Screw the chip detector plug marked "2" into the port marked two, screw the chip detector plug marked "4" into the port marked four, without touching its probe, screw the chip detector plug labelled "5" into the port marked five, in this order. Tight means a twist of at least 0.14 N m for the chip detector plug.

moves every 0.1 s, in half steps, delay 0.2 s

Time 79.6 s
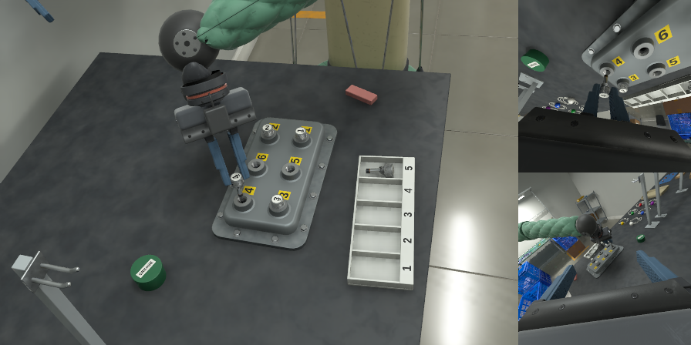C548 R409611458561527426421527445110e413650607 L471659387516586452595500531019e575573459

L501506502501500498500
L501506504
L503506503
L504506501
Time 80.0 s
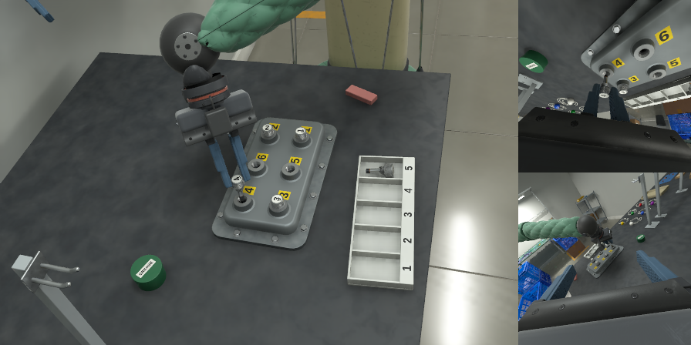C548 R409611458561527426421527445110e413650607 L471661387517586452595499531019e574574459

L504506501
L502506501
L502508501
L502508501
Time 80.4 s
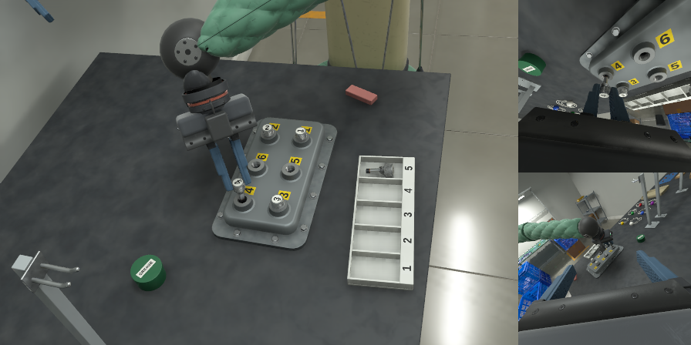C548 R409611458561527426421527445110e413650607 L471663387518586452595498531019e574575460

L502506501
L502506501
L503508503
L501508504
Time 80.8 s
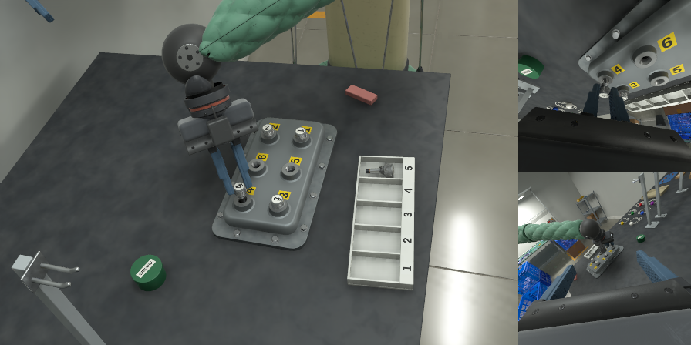C548 R409611458561527426421527445110e413650607 L471665387517586452595498531019e573576460

L503506503
L503506503
hold
hold
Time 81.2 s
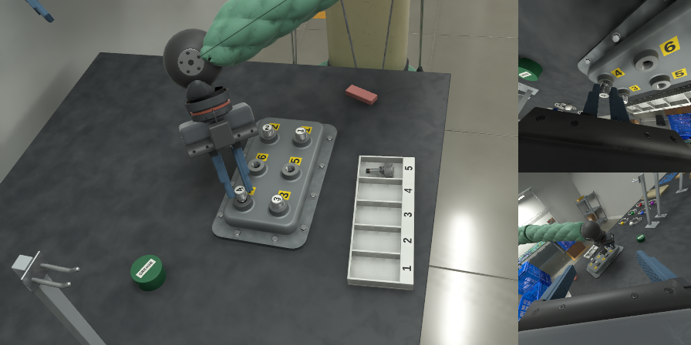C548 R409611458561527426421527445110e413650607 L471667387517586452595498531019e572577461

L503496503500500500500
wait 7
L503496503500500500510
hold
hold
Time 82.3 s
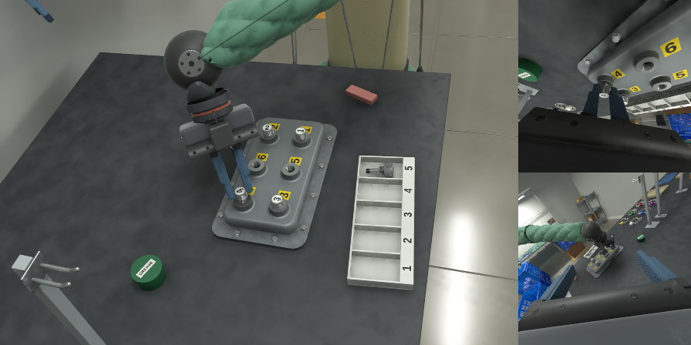C548 R409611458561527426421527445110e413650607 L471667387517586452595498531019e572577461

hold
hold
L502496499509500504500
L502498499523500510500
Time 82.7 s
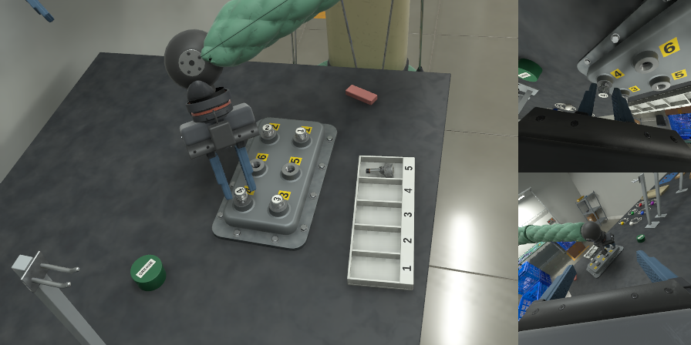C548 R409611458561527426421527445110e413650607 L471667387517586452595498531029e573577461

L504498499533498514500
L504498501535498513500
L504496499535500513500
L502496499535500513500
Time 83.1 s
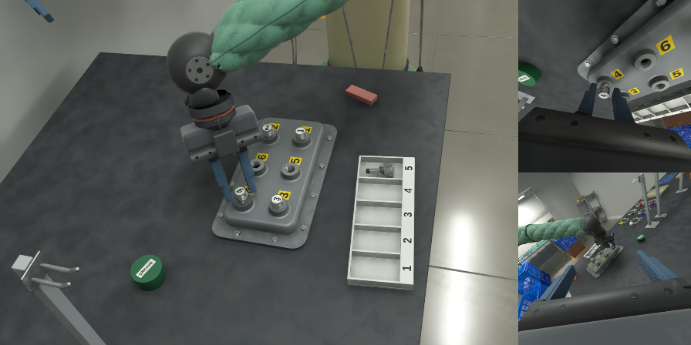C548 R409611458561527426421527445110e413650607 L471668387512594467595499532029e573578461

L502498501535500513500
L503500503535498513500
L504500501523468510500
L502498501510428506500
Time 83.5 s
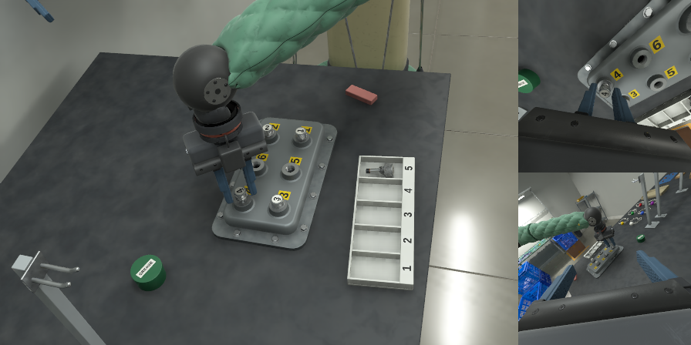C548 R409611458561527426421527445110e413650607 L471668386503600492595500532029e572580462

L503494503502400501500
L505494503500392500500
L502496501498392501500
L502498501498392501500
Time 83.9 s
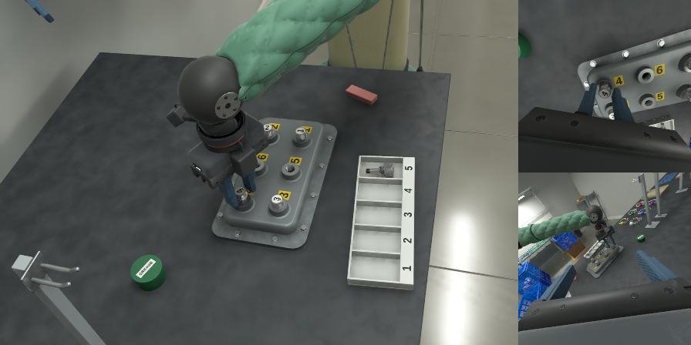C548 R409611458561527426421527445110e413650607 L471668386500600500566500575029e569582463

L502498501500394500500
L502496501500394500500
L503496503500392500500
L503496503500394500500e469518515
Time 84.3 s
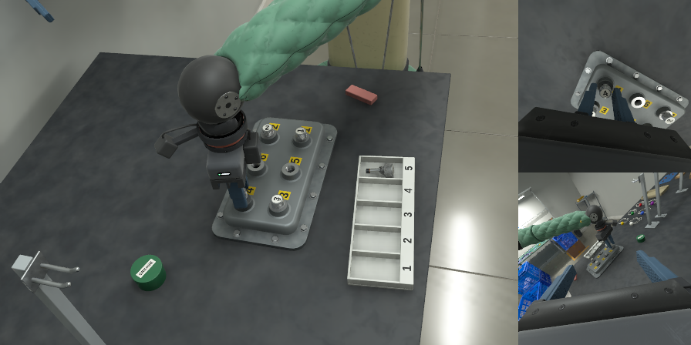C548 R409611458561527426421527445110e413650607 L471668386500600500493500600029e569583463

L502496501500392500500
L503498503500392500500
L503496503498394501500
L502496501500394500500
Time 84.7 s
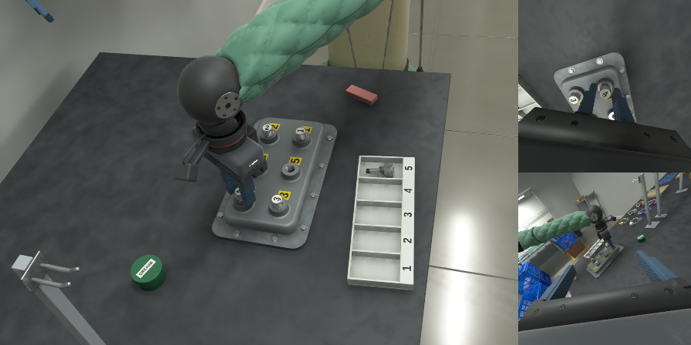C548 R409611458561527426421527445110e413650607 L471668386500600500426500567029e569586465

L502496501500394500500
L503496503500394500500
L504496501500426500500
L502496501500466500500
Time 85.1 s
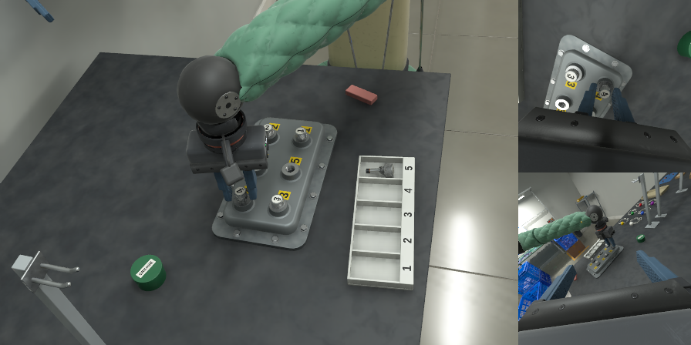C548 R409611458561527426421527445110e413650607 L471668387500600500400500495029e569588465

hold
hold
L502496501500500500471
hold
hold
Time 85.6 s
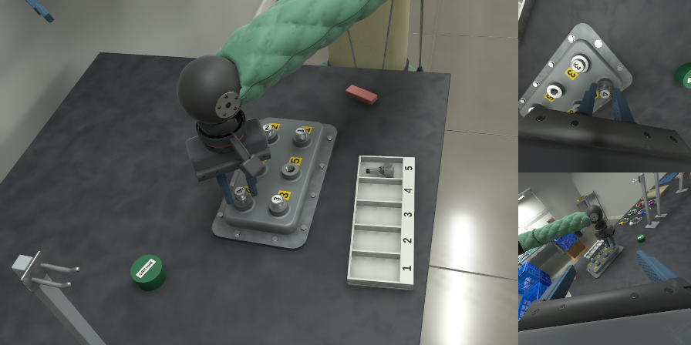C548 R409611458561527426421527445110e413650607 L471668386500600500404500471029e569589466

hold
hold
L503496503500532500500
L503498503500576500500
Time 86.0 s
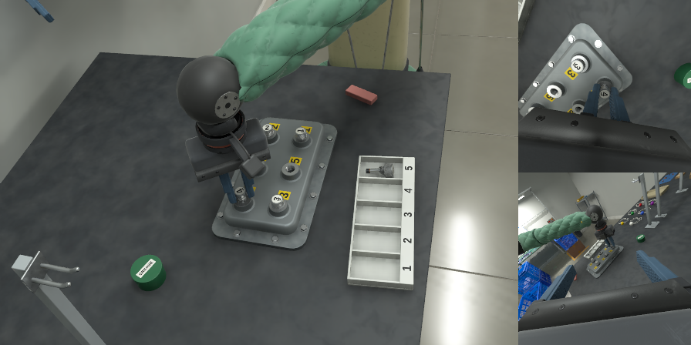C548 R409611458561527426421527445110e413650607 L471668386500600500404500471019e568589466

L503498503500602500500
L503498503500608500500
L503498503500612500500
L503498503501610502500
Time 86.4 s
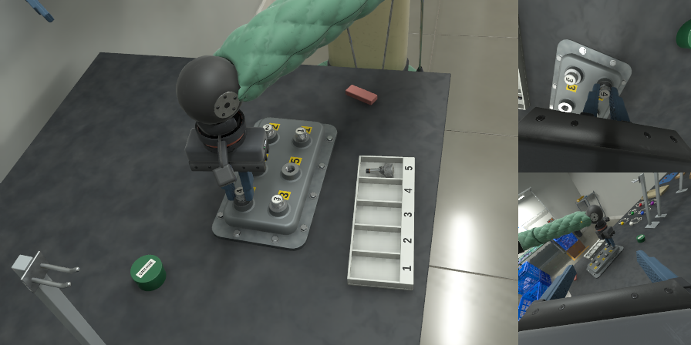C548 R409611458561527426421527445110e413650607 L471668386501600500403501525019e568587465

L503498503501610502500e471498506
L503498503500612500500
L503498503500610500500
L503498503500612500500
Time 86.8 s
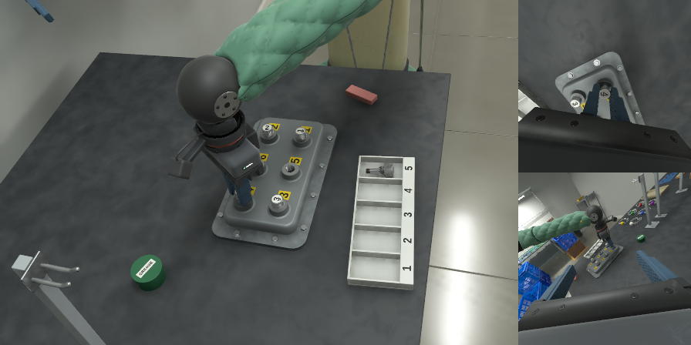C548 R409611458561527426421527445110e413650607 L471668386500600500451500587019e569585464

L502498501500610500500
L504498501500612500500
L504498501500610500500
L504498501500610500500
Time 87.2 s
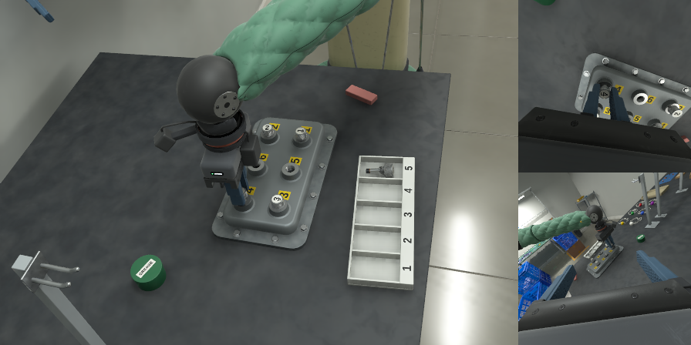C548 R409611458561527426421527445110e413650607 L471668387500600500528500596019e569583463

L502498501500610500500
L502498501500610500500
L502498501500610500500
L502498501500610500500
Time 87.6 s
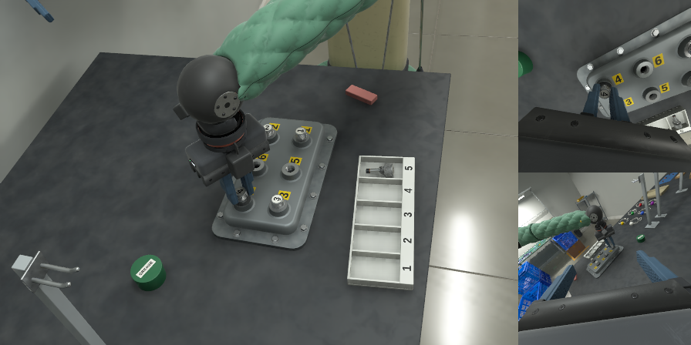C548 R409611458561527426421527445110e413650607 L471668387500600500589500546019e569581463

L502498501500610500500
L502498501500612500500
L502498501500590500500e465508509
L502498501500564500500
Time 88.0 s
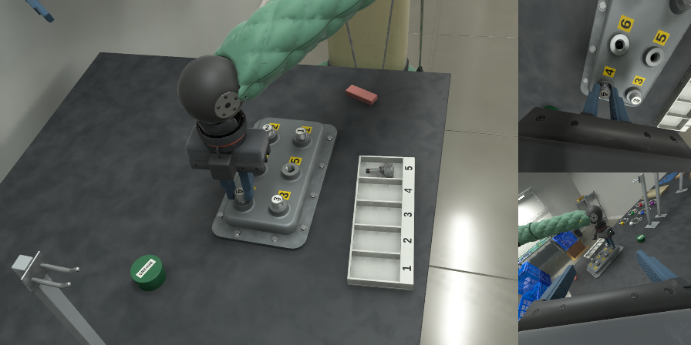C548 R409611458561527426421527445110e413650607 L471668387500600500595500469019e569579462

L501496502500546500500
L502498501500536500500e463474500
L502498501500520500500
hold
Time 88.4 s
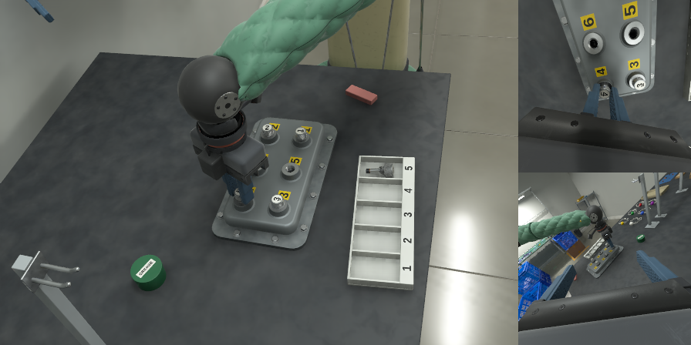C548 R409611458561527426421527445110e413650607 L471668387500600500571500430019e569579462

hold
hold
hold
hold
L503496503500500500500
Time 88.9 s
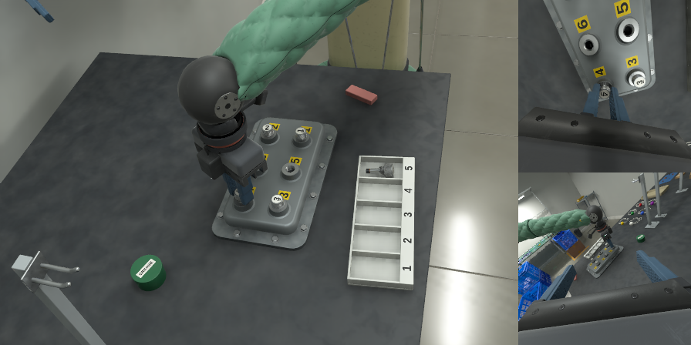C548 R409611458561527426421527445110e413650607 L471668387500600500567500426019e568574461

hold
hold
hold
hold
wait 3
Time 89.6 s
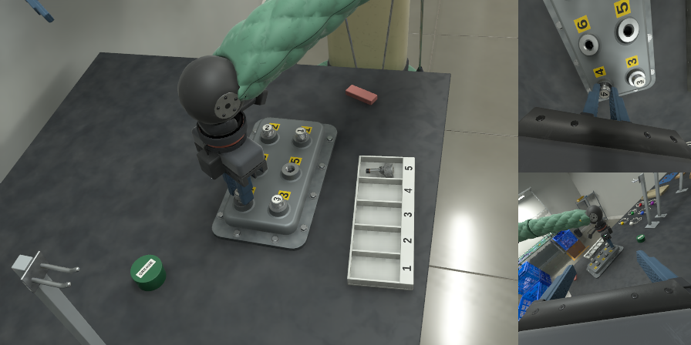C548 R409611458561527426421527445110e413650607 L471668387500600500567500426019e569574460

L503496503500500500510
hold
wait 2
L504496501500494500500
L502496501500460500500
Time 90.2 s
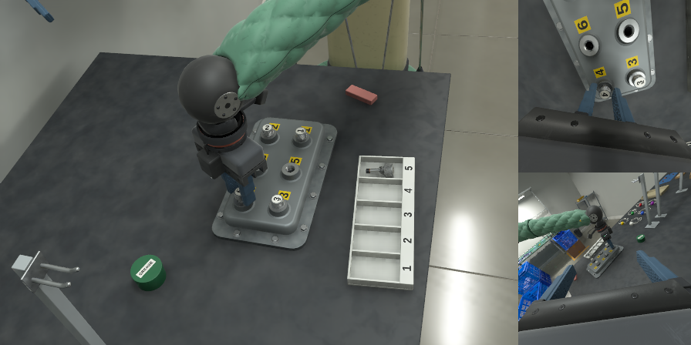C548 R409611458561527426421527445110e413650607 L471668387500600500567500426029e569574460

L502496499500418500500
L500496500500394500500
L502496501500386500500
L503496503500384500500
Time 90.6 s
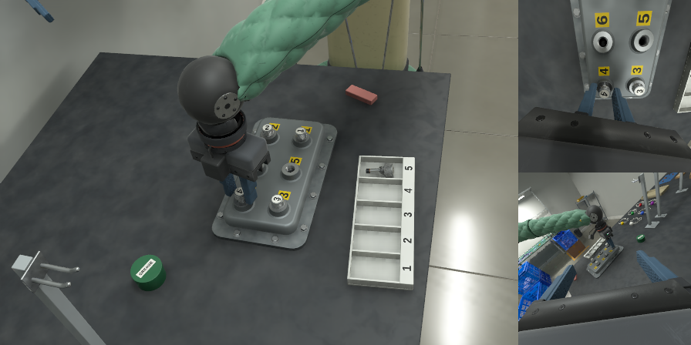C548 R409611458561527426421527445110e413650607 L471668386500600500590500456029e569575461

L502498501500386500500
L502498501498384501500
L503498503498386501500
L503496503500386500500
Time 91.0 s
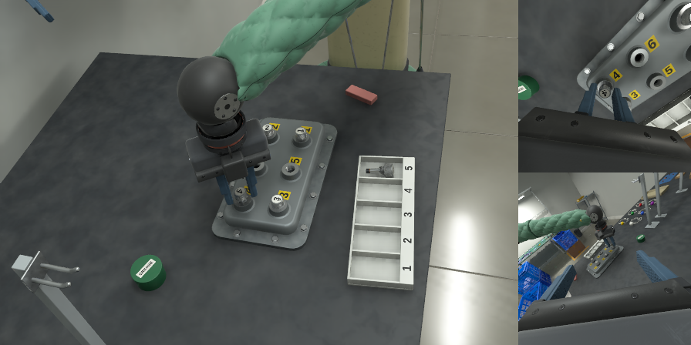C548 R409611458561527426421527445110e413650607 L471668386500600500593500537029e568576461

L502496501500388500500
L502496501500386500500
L503496503500384500500
L503496503500386500500
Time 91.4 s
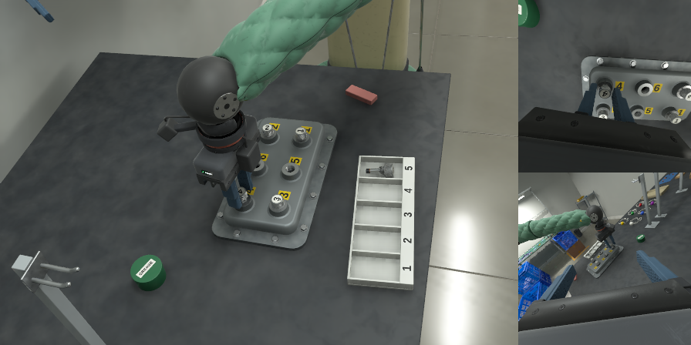C548 R409611458561527426421527445110e413650607 L471668386500600500535500594029e568576461

L502496501498386501500
L502496501498386501500
L502496501500384500500
L503496503500386500500
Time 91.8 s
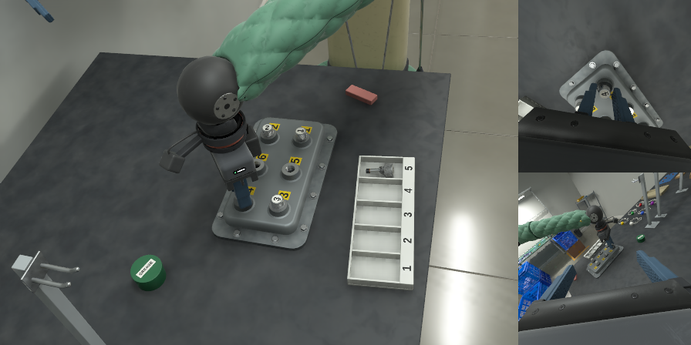C548 R409611458561527426421527445110e413650607 L471668386500600500454500589029e569578462

L503496503500384500500
L502496501500384500500
L504496501500384500500
L503498503500386500500
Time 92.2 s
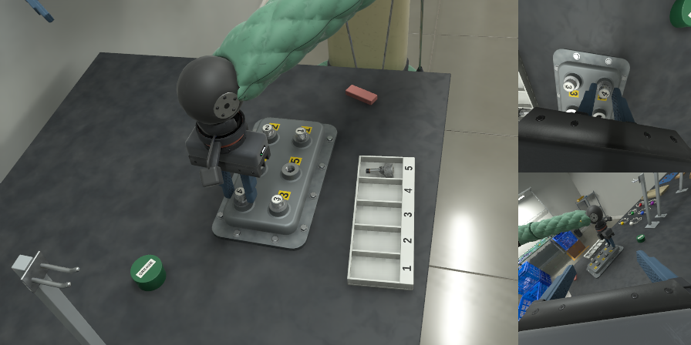C548 R409611458561527426421527445110e413650607 L471668387500600500403500526029e569579462

L503498503500384500500
L502496501500384500500
L502494501500384500500
L503496503500384500500
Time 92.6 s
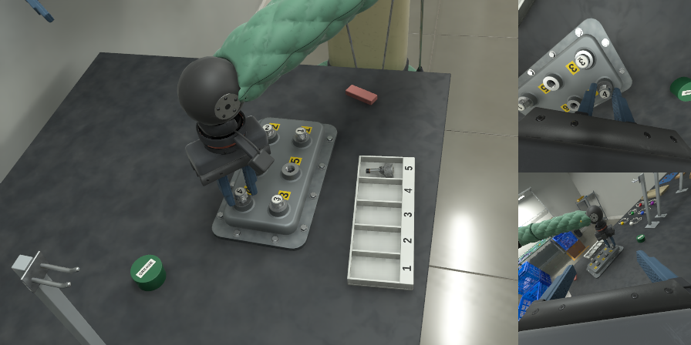C548 R409611458561527426421527445110e413650607 L471668387500600500416500446029e569581463

L503496503500386500500
L502496501500384500500e467520515
L502498501499388498500
L503498503500424500500
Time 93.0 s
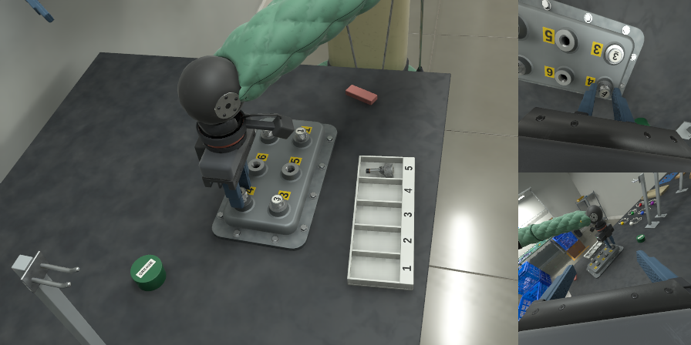C548 R409611458561527426421527445110e413650607 L471668386500600500484500401029e569582463

L502494501500466500500
L504496501500492500500
hold
hold
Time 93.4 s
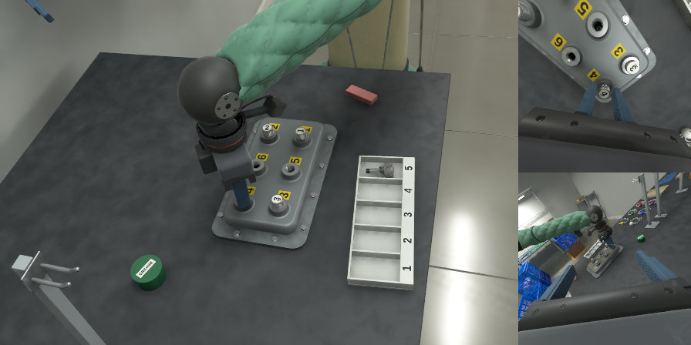C548 R409611458561527426421527445110e413650607 L471668386500600500529500404029e569584464

L503496503500502500471
hold
hold
hold
L502496501500502500500
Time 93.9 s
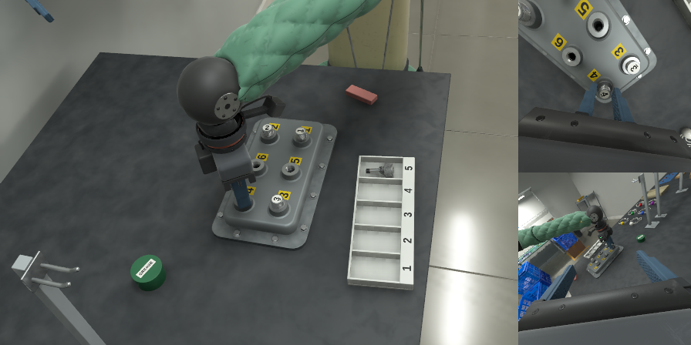C548 R409611458561527426421527445110e413650607 L471668387500600500528500404020e569584464

L502496501500536500500
L502496501501580502500
L502496501501608502500
L502496501500614500500
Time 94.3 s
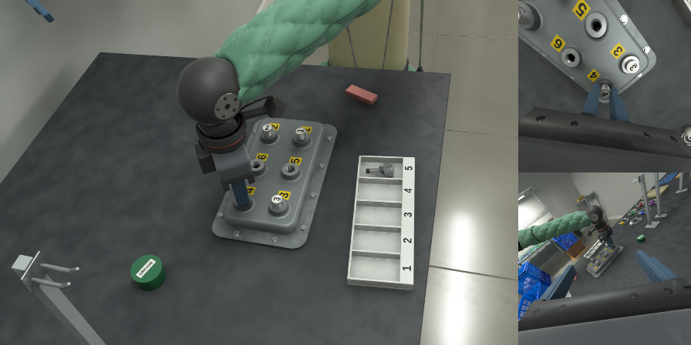C548 R409611458561527426421527445110e413650607 L471668387501600500519500402019e569584464

L502496501500612500500
L502496501500616500500
L502496501500614500500
L503496503501614502500
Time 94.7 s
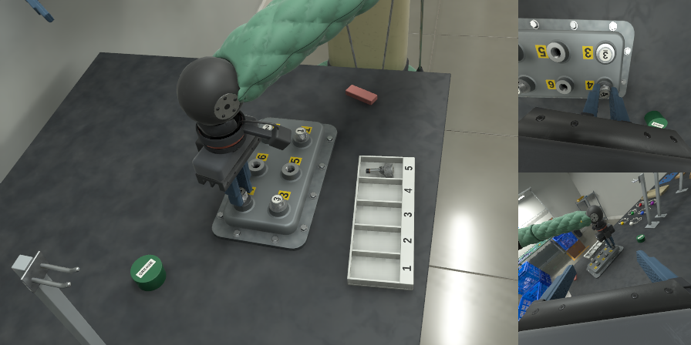C548 R409611458561527426421527445110e413650607 L471668386500600500443501418019e569582463

L503496503501614502500
L503496503500616500500
L503496503500616500500
L503496503500614500500
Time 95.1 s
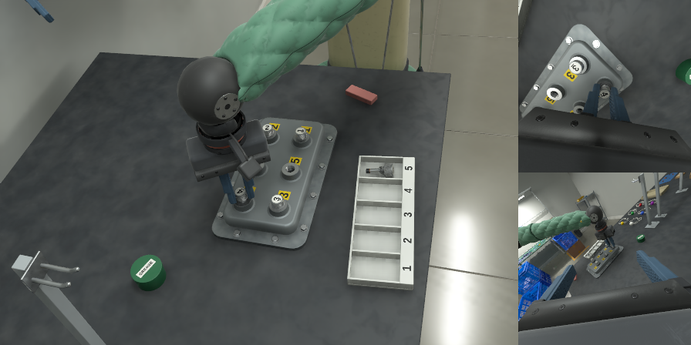C548 R409611458561527426421527445110e413650607 L471668386500600500401500486019e569580462

L503496503500614500500
L503496503500614500500
L503496503500616500500
L503496503500614500500
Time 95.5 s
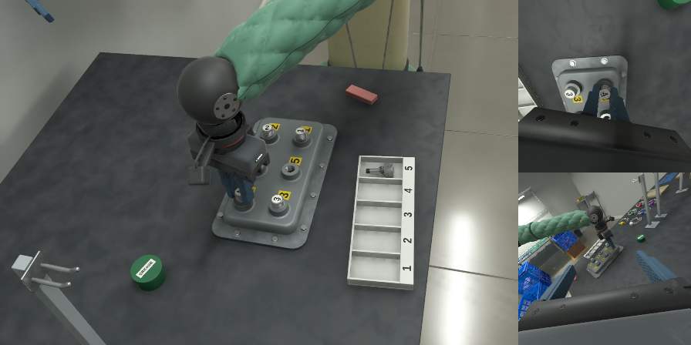C548 R409611458561527426421527445110e413650607 L471668386500600500423500564019e569579462

L502496501500614500500
L502496501500612500500
L502496501500616500500
L502496501500616500500
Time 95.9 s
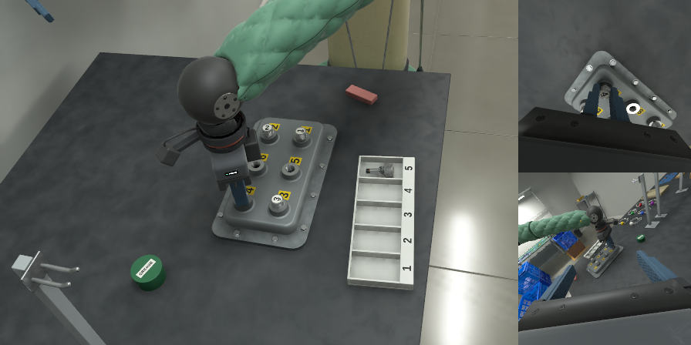C548 R409611458561527426421527445110e413650607 L471668387500600500494500600019e569577461

L502496501500616500500
L502496501500616500500
L502496501500614500500
L502496501500614500500
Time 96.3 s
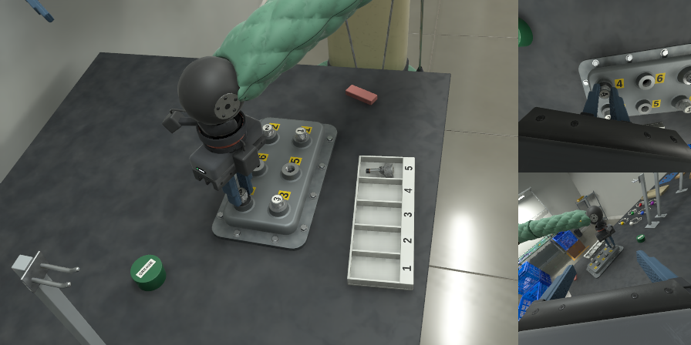C548 R409611458561527426421527445110e413650607 L471669387500600500570500571019e569576461

L502496501500612500500
L502496501500616500500
L502496501500614500500
L502496501500612500500
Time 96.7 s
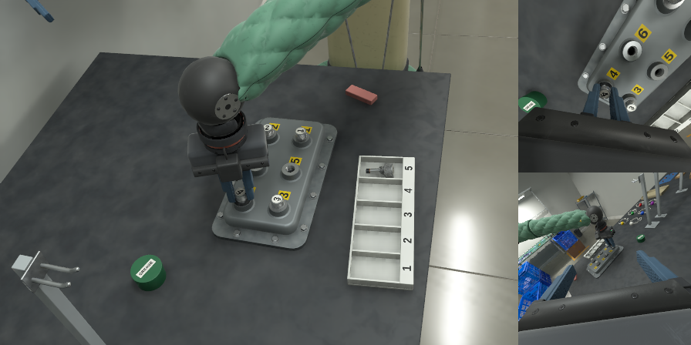C548 R409611458561527426421527445110e413650607 L471669387500600500600500496019e568575461

L502496501500576500500
L502496501500534500500
hold
hold
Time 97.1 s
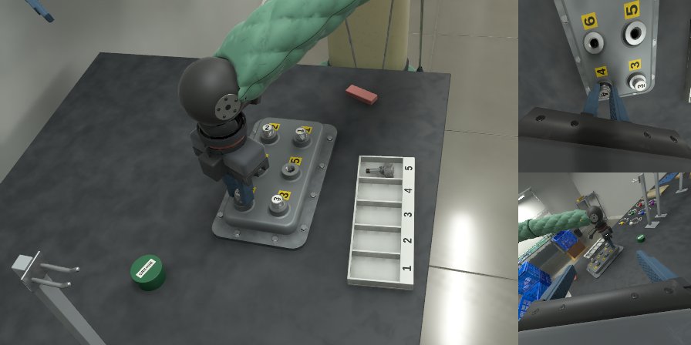C548 R409611458561527426421527445110e413650607 L471669387500600500572500431019e568574461

L502496501500500500510
hold
hold
hold
L503496503500496500500
